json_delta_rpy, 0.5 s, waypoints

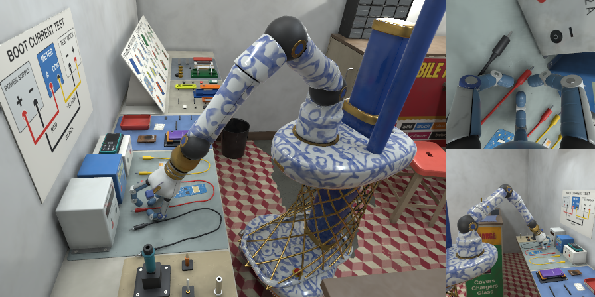R 669 30 8, 54 -16 -83, 14 -95 27, 26, tips 0 -21 132, 19 11 133, -18 11 132. Base. Camera 742 639 622, -37 -74 -56, -91 42 5

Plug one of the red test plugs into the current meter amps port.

{"arm": {"position": {"x": -22.7, "y": -12.4, "z": 46.0}, "rotation": {"roll": 0.0, "pitch": -0.1, "yaw": 0.1}, "thumb": {"thumb_x": 0.0, "thumb_y": 0.4, "thumb_z": 0.0}, "index": {"index_x": -0.9, "index_y": -0.1, "index_z": 0.0}, "middle": {"middle_x": -0.9, "middle_y": -0.8, "middle_z": 0.2}}, "base": {"forward": 0.2, "left": 0.0, "turn_left": 0.0}}
